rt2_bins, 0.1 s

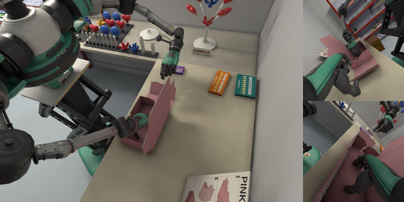R 395 -36 17, 5 1 -100, 5 100 1, 72, tips 15 2 124, 21 88 125, 4 91 125, -13 91 122, -27 91 108. L 425 243 100, -1 -38 -92, 4 92 -38, 34, tips 15 -13 110, 15 -81 111, 6 -44 74, -10 -40 66, -21 -39 60. Base. Camera 670 -374 773, -30 53 -79, 92 37 -11

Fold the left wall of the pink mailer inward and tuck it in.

0 128 128 128 128 128 128 65 128 128 128 128 128 128 128 128 128 128 128 128 128 128 128 128 128 128 127 128 128 166 128 128 128 128 128 128 128 128 128 128 128 128 128 128 128 128 128 128
